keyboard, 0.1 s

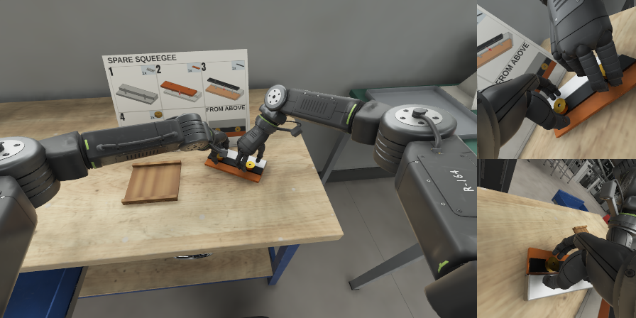R 37 496 412, -2 100 -2, -82 -3 -58, 42, tips 13 12 104, 20 67 105, 5 66 105, -8 34 56, -18 33 50. L -58 497 449, 1 100 2, -38 3 -92, 42, tips 12 -12 105, 20 -67 105, 5 -67 105, -8 -34 56, -18 -32 50. Base. Head -5 49. Camera 1415, 0 75 66, 100 0 0

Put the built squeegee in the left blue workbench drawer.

-
